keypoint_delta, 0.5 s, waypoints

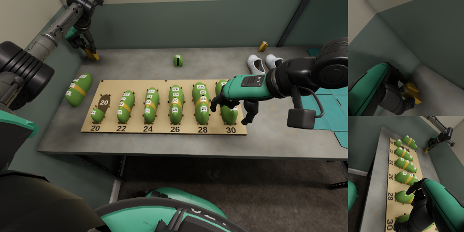R 131 356 223, 0 100 0, -87 0 50, 47, tips 15 4 124, 15 89 126, 6 44 74, -10 40 66, -21 39 59. L -403 419 625, 0 100 0, 93 0 -37, 20, tips 15 -22 124, 15 -70 125, 6 -44 66, -10 -41 59, -22 -40 53. Base. Head 20 51. Camera 465, -4 85 53, 100 4 0

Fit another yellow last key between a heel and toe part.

R500500501496500501504500496t500500500i500500500m500500500r500500500l501500500 L542424482487499505515499495t501482495i503519495m500499496r500498497l500499498 B500500500 E500499
